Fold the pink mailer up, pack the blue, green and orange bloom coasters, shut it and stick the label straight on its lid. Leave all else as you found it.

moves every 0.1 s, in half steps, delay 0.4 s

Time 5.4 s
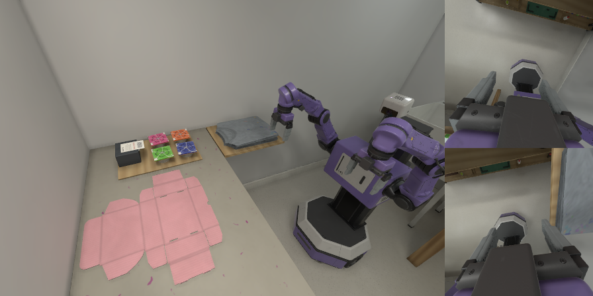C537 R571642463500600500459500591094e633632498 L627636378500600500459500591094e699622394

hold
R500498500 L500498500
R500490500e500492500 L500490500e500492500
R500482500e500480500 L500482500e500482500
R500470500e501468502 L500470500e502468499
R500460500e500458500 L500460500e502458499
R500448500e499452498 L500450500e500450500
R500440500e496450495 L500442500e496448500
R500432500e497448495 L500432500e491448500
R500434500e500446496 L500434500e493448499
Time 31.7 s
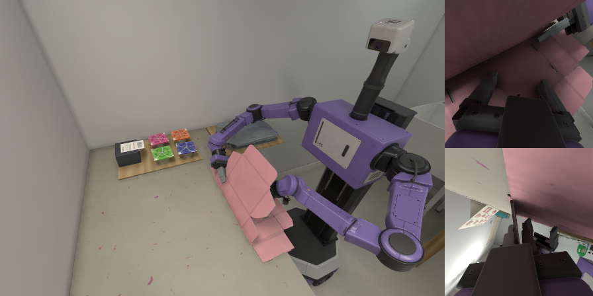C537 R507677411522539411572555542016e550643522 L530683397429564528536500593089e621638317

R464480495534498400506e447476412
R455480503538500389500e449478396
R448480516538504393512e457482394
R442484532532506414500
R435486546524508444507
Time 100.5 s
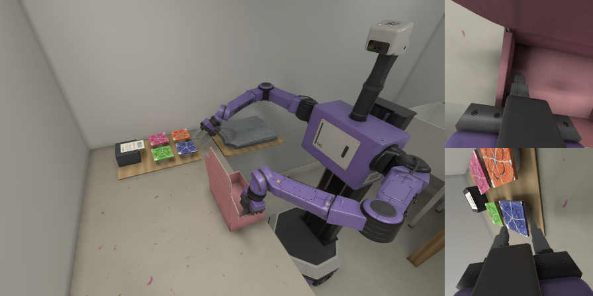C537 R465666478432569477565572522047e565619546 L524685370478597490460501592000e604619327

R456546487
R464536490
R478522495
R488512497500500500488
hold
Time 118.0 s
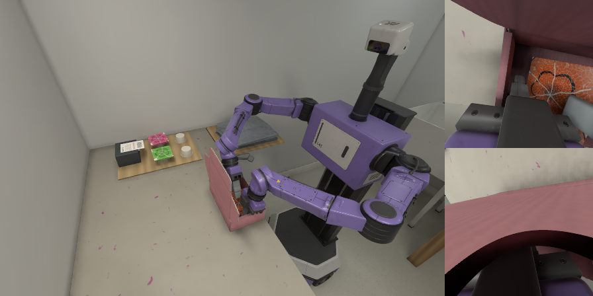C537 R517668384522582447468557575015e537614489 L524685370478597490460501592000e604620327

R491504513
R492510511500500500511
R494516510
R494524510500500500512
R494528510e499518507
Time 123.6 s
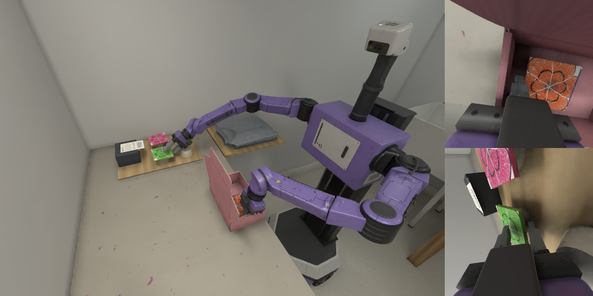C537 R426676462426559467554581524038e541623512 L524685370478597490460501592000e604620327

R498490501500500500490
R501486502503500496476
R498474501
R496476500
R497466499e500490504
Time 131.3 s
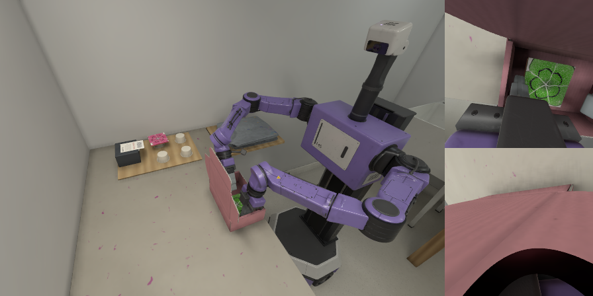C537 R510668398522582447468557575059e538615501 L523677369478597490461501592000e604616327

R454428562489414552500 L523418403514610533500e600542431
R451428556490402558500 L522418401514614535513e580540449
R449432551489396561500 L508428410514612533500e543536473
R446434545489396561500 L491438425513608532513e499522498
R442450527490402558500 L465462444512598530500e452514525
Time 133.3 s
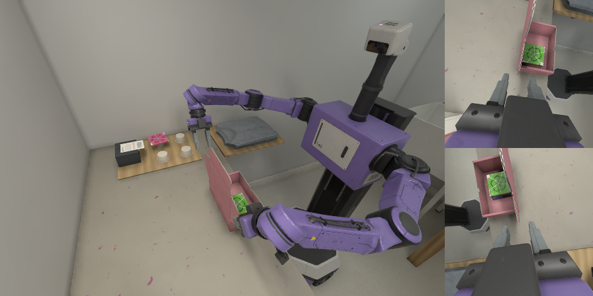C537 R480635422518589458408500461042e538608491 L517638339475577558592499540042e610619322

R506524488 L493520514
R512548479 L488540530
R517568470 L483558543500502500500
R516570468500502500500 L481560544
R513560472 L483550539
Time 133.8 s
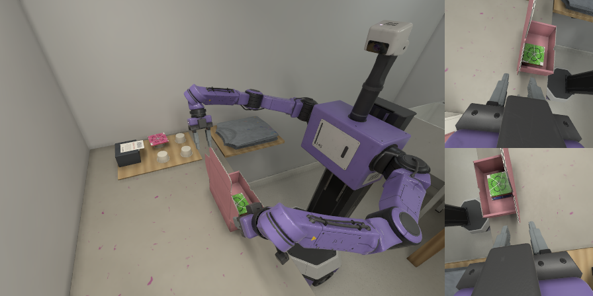C537 R481635422518589458408500461042e538608491 L517638339475577558592499540042e610619322

R512546479500502500460 L488540530500500500460
R509526487500500500460 L493522519501500502460
R504512494500500500476 L497512508500500500460
R503508496e499510498
R503508496500502500500 L498502501500498500500
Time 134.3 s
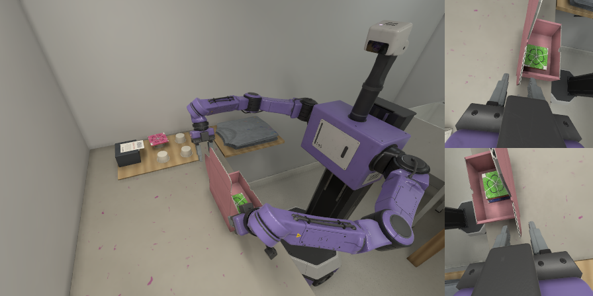C537 R484648416517589458408500462039e537613493 L513649347476577559592499539042e609623323

R506508499500518500500 L504502505500484500500e522516481
R513508500500536500500 L508502507500464500500
R520508500500556500500 L515504513500444500500
R526508499500570500500 L519504517499430503500
R530508497498580501500e517492574 L520504524499418503500e578498450
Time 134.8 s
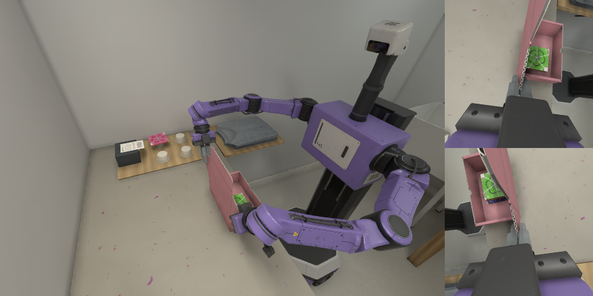C537 R485649416516589458407499463006e537615493 L513651349475577559592500540006e608625323

R532508494498588501500e518488562 L520504528499412503500e566490462
R535508490498592501500e514482544 L517504532500408504500e543484475
R533508486496596502500e511472524 L515506533500406504500e517478490
R532510483495594503500e506466504 L512506534501408506500e493478503
R528510480493590503500e500466487 L507506534502410508500e466480516
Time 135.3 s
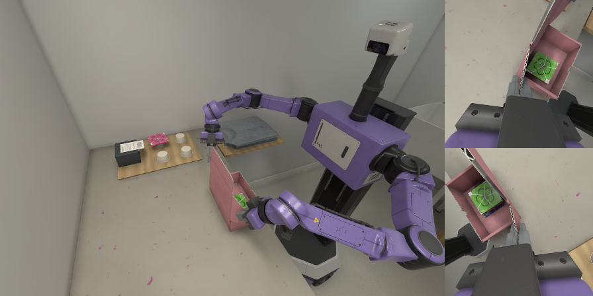C537 R489649416495589454400498508006e540614507 L516651351450577540564502577006e622627313

R524510480491584504500e496468473 L502506532502416510500e450484526
R521510479489578505500e495470465 L499508531502422514500e441486534
R520512482487568510500e495476465 L499508527500432518500e442492536
R520516486485558516500 L502512523498442523500e448500536
R521520492483542526500 L507518519493460532500e469514523
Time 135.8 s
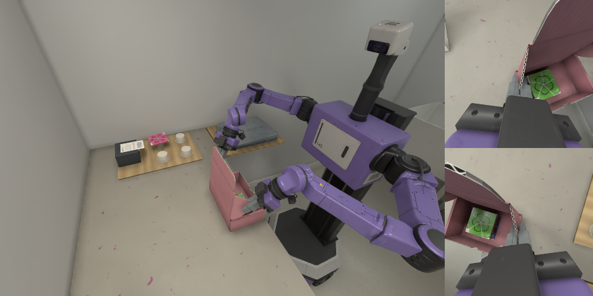C537 R496650414463586465428497569006e542608513 L520651358433574498501503600006e626623311

R522526500480528536500 L514524516488474541500e484528514
R525534506478514546500 L519530513482488551500
R527538510476506553500 L523536511478494557500
R525542510476502556500 L522538509476498558500
R522540509478500552500 L519538508478500552500
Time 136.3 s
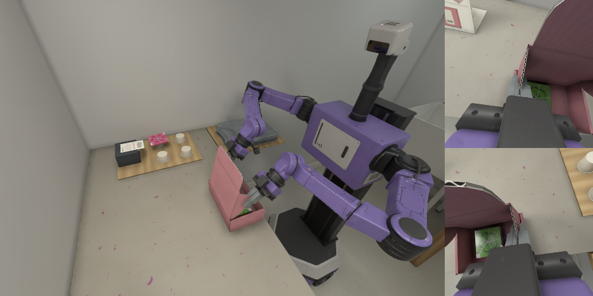C537 R501652411440577477465501594006e541604507 L521653364428561467458500591006e615622317

R516528506486500535500 L514526507486500535500
hold
L503504501497500504500
R502500499500500500500
hold
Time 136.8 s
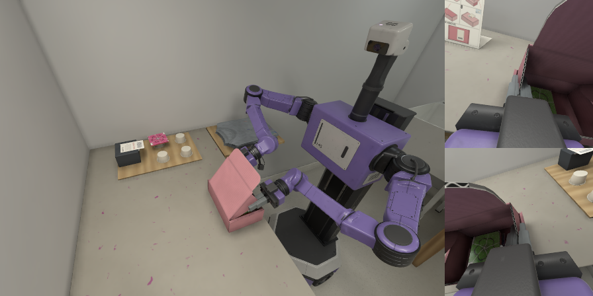C537 R506660413416543469467504594006e541610510 L526661366412523458456496590006e616631318

L500500500500500500500
R500500500
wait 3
R500500500500500500510
R500500500500500500509
hold
hold
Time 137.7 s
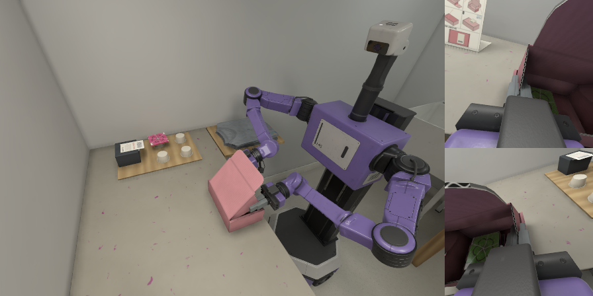C537 R506661413414539467467505594006e540613509 L526662366411518458456496590006e616634318

R505498502
R529488510e502502510
R556476520500500500504e506502513
R577466528e507496519
R578464534500502500507e508494516
R549472543500512500500e506498513
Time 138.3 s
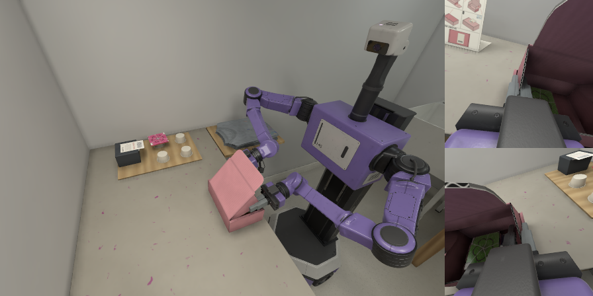C537 R506661413414539467467505594015e540613510 L526662366411518458456496590006e616634318

R514486558502520499504e508504523
R481492568511516495500
R466490569523500487500
R462484556537470476500e562458603
R462480536546444467512e576442604
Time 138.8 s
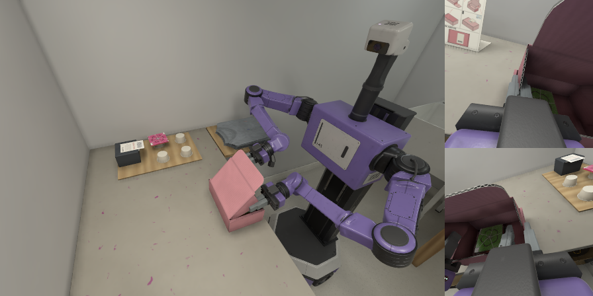C537 R520655419414539468468505595024e542612513 L526662366411518458457496590006e616633318

R463474520548426462500e575446588
R464472513548420462500
R464470508547416460513
R462466500553410457500
R465456488556404456512
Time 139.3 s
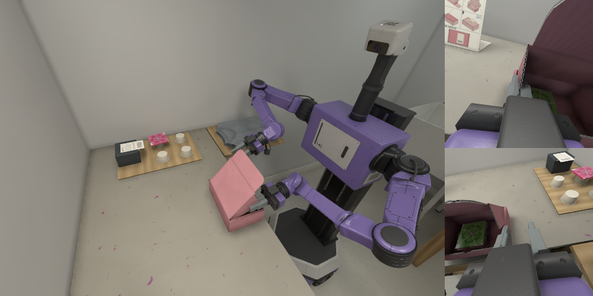C537 R514653431421554471461491592040e550607529 L526662366411518458457496590006e616633318

R473444462559400452500e438434370
R482436438559400452500e431434322
R489436426556406454500e437450293
R491440425551414458500
R496448422543426464500
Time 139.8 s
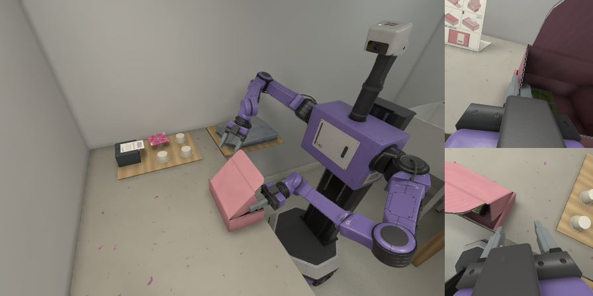C537 R505646433465586463412484545065e555598532 L526662366411518458456496590006e616634318

R506460415537440471500
R523478403526458481500
R539498395515478490500
R548514400505492497500
R551522412 L500500500
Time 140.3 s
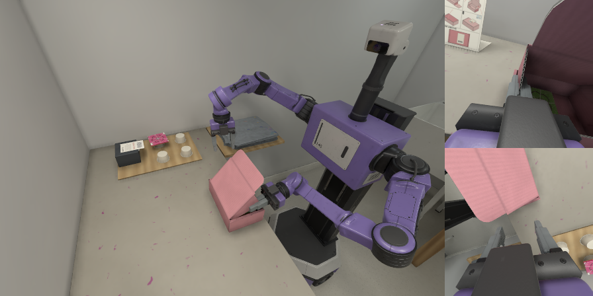C537 R502633419513599494403511478065e544588490 L526662366411518458456496590006e616633318

R548528438
R544536472e492500515
R538544500e479496545
R530550512e476500551
R519552508e481508535
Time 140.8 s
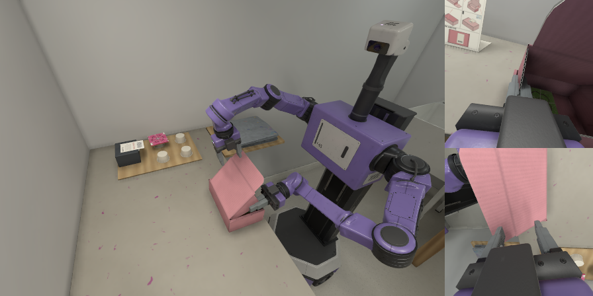C537 R510632399521597509411523461065e550591459 L526662366411518458457496590006e616633318

R509554505
R497550499496500511500
R490544498489500527500
R485534496482500546490
R482524495475500558500e491472584
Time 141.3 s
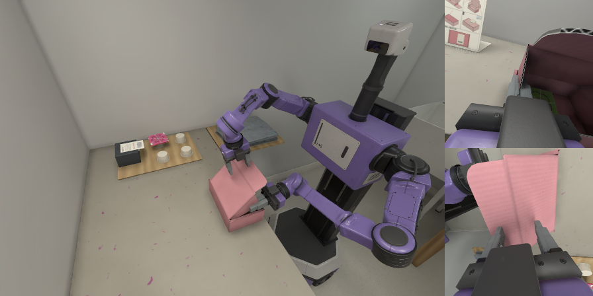C537 R518641396521597509411523462065e547591464 L526662366411517458457496590006e616634318

R482518495474500561476e495474578
R481512493473500559500e499478567
R486508493480500547490
R488506494487500528490
R495504498494500512492
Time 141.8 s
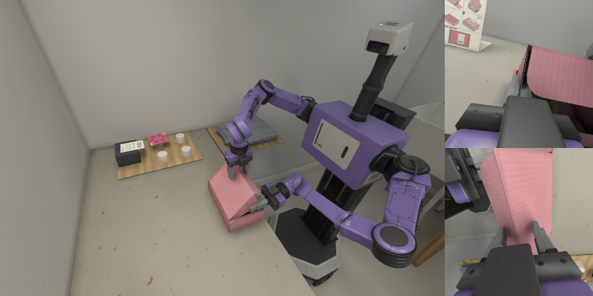C537 R517648395501600501408502461056e545589473 L526662366411517458456496590006e616634318

hold
hold
hold
hold
hold
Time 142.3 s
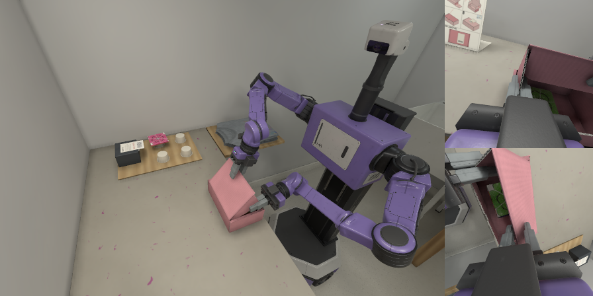C537 R514649394471595487413469463024e545586483 L526662366411518458456496590006e616634318

hold
L500500500500500500510
L500500500500500500509
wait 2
L504500503
L527494514
L554490525500500500504
L574486536e515532499
R500506500500500500500 L577486532500498500506
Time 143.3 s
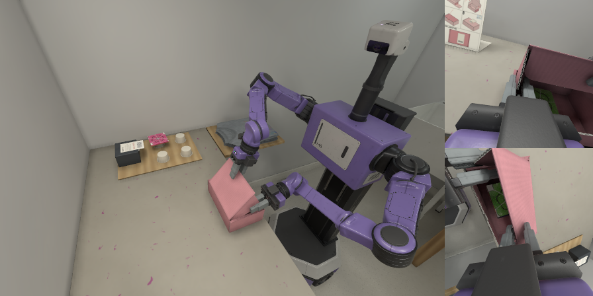C537 R514650394471595487413468463024e545586483 L526662366411518458456496590015e616634318

R504512503497500508500 L563488503500488500500
R509520505493500519500 L549494468501478497500
R515534508487502533500 L534498440508476489500
R520546510481502544503e506488526 L518500430518482476500
R524556513478500548500e504492518 L491498438533500458500
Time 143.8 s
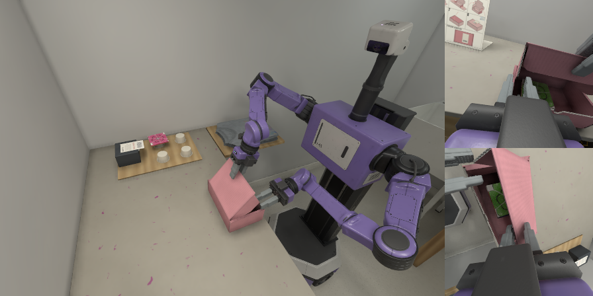C537 R514650394471595487413468462024e545586483 L537660371411518458457496590025e618637318

R524556513479500545500e502498504 L469498453548518442495e557428453
R526550512486498527497 L454494469561534433500e559422457
R527540514497498504504 L450492475567540431495e547436469
R529528515513500472500 L447488476569542432500e518454487
R527520516526500443508 L447486476569542432495e486468502
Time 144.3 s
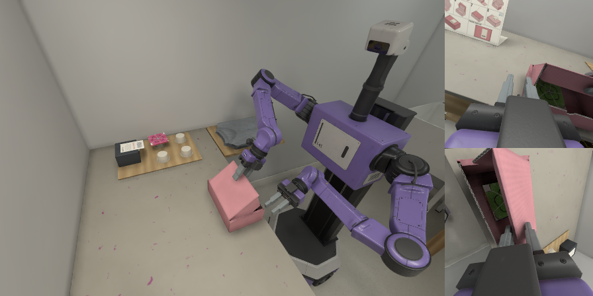C537 R518656396449583478424444467027e547583487 L544659361419532450446495584025e625638314

R521520512536502421500 L445486477571542431500e446480521
R514526507539500413503 L445488477569542432497e417490539
R508532503534500422500 L451488481562538440500e405494552
R504534500525498440500 L463492487550530452495
R504528500513500463500 L479496492531518472500
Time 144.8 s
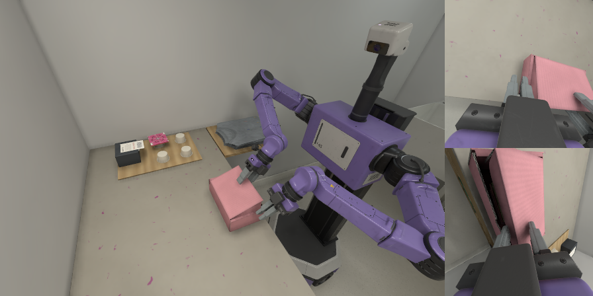C537 R523663399450584478423445466042e546584487 L533658355442581496462478590010e632626308

R503514501508500483500 L492498497514508487500
R505498502
R506482504502500499500
R503454507 L500500500
R498432510
